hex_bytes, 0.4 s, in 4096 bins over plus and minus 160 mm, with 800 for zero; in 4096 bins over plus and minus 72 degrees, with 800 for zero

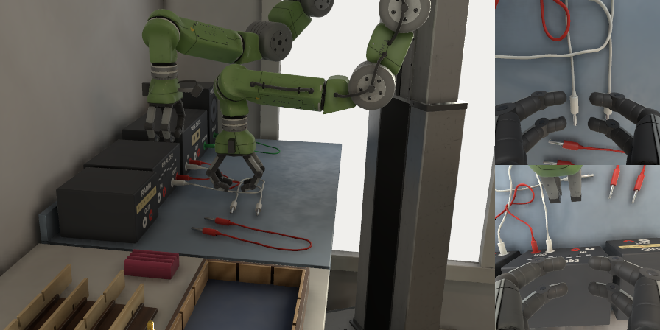R -187 386 1357, 0 100 0, -21 0 -98, 26, tips 19 -21 131, 18 21 131, -18 21 131, -18 -21 130. L -22 503 1343, 3 100 -1, 99 -3 -17, 26, tips 18 21 130, 18 -21 131, -18 -21 131, -18 22 131. Base. Camera 546, 0 31 95, 100 -1 0

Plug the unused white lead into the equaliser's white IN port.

800800800800800800CC98008008008008008008008008008008008008537C9A138158067C9D548007DA80D8008327FF80083C7FF8007C77FF800800800
